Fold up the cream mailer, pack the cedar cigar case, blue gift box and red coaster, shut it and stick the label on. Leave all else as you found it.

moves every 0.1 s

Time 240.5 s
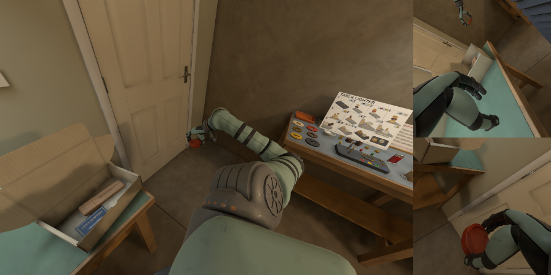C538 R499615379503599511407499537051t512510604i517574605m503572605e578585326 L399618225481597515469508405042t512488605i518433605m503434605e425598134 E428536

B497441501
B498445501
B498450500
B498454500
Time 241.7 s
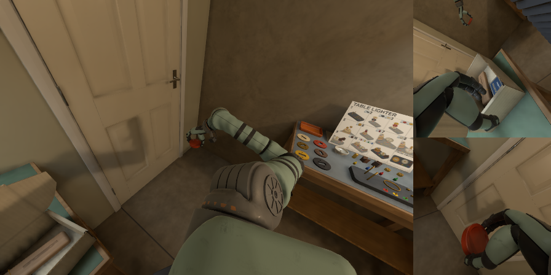C538 R499615379503599511407499537051t512510604i517574605m503572605e579585326 L399618225481597515469508405042t512488605i518433605m503434605e426598133 E428536

hold
hold
hold
hold
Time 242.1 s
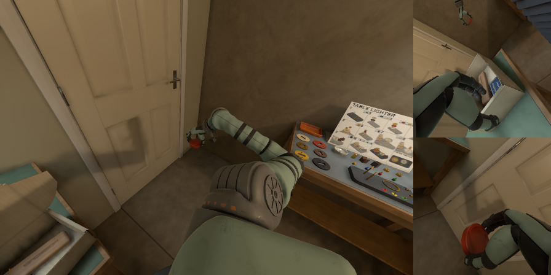C538 R500615380503599511407499537051t512510604i517574605m503572605e579585327 L399618226482597515469509405042t512488605i518433605m503434605e426598135 E428536

hold
hold
hold
E502500
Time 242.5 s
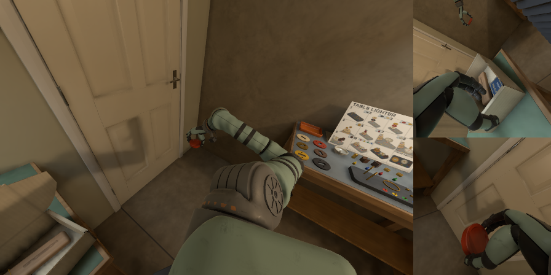C538 R500615380503599511407499537051t512510604i517574605m503572605e579585327 L399618226481597515469509405042t512488604i518433605m503434605e426598134 E428536

E515501
E541502
E573504
E605507
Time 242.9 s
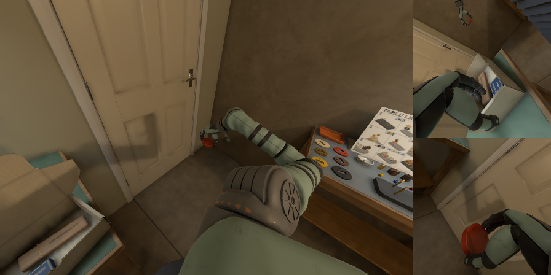C539 R522614378505599511413499550051t512510604i517574605m503572605e592584314 L400617240484597517456509411042t512488604i518433605m503434605e413597146 E437536

E629508
E644509
E647509
E640509
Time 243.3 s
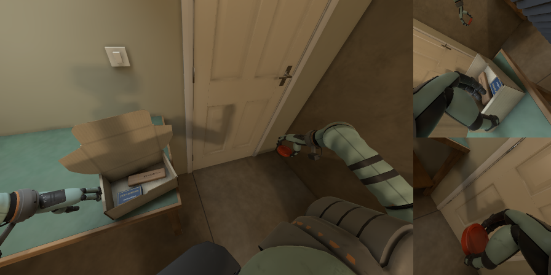C545 R602612339510599506457499590051t512510604i517574605m503572605e624582247 L424615294496597523413509451042t512488605i518433605m503434605e381595209 E471538

E622508
E595506
E560504
hold
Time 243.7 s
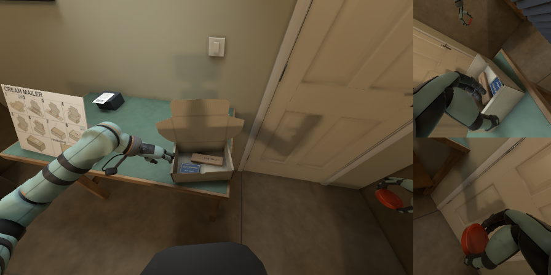C548 R640611282512599501501499600051t512510604i517574605m503572605e619581189 L460614320507597523401509495042t512488605i518433605m503434605e385594263 E498540

hold
hold
hold
hold
hold
